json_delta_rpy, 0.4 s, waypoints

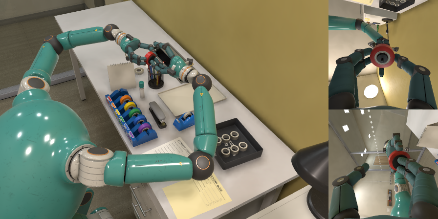R 541 1 330, -10 99 11, -3 11 -99, 64, tips 0 -41 145, 12 40 147, -12 40 146. L 537 45 293, 10 -99 -11, 99 10 -2, 44, tips 0 30 145, 12 -31 147, -12 -31 147. Base. Camera -111 -808 985, 48 56 -68, 76 -65 0

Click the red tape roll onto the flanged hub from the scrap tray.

{"right": {"position": {"x": -2.1, "y": 20.9, "z": 1.7}, "rotation": {"roll": 0.2, "pitch": -0.1, "yaw": 0.0}, "thumb": {"thumb_x": 0.0, "thumb_y": -0.2, "thumb_z": 0.0}, "index": {"index_x": 0.0, "index_y": 0.7, "index_z": 0.1}, "middle": {"middle_x": 0.0, "middle_y": 0.5, "middle_z": 0.3}}, "left": {"position": {"x": -0.7, "y": -2.2, "z": -0.4}, "rotation": {"roll": 0.0, "pitch": 0.0, "yaw": -0.1}, "grip": 0.23, "thumb": {"thumb_x": 0.0, "thumb_y": -45.5, "thumb_z": -25.2}, "index": {"index_x": 0.0, "index_y": 39.0, "index_z": -15.8}, "middle": {"middle_x": 0.0, "middle_y": 39.0, "middle_z": -16.1}}, "base": {"forward": -0.1, "left": 0.0, "turn_left": 0.0}}
